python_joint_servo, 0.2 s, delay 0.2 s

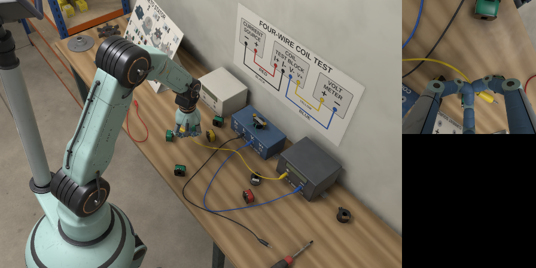R joints -15 22 114 -4 35 -94, 416 115 84, 1 0 -100, -37 93 0, 0, tips 0 0 132, 9 7 132, -7 4 132. Torso joints 265. Base. Camera -86 -629 1173, 38 51 -77, 80 -60 0
arm.servo_j([-0.260, 0.387, 1.987, -0.065, 0.612, -1.637])
arm.gripper.move(0.000)
arm.move_thumb(0.000, 0.000, 0.132)
arm.move_index(0.009, 0.007, 0.132)
arm.move_middle(-0.007, 0.004, 0.132)
torso.move(0.265)
base.move(0.000, 0.000, 0.000)

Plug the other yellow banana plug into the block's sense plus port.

arm.servo_j([-0.210, 0.375, 1.957, -0.044, 0.654, -1.531])
arm.gripper.move(0.003)
arm.move_thumb(0.000, 0.012, 0.122)
arm.move_index(-0.008, -0.005, 0.118)
arm.move_middle(0.007, -0.004, 0.119)
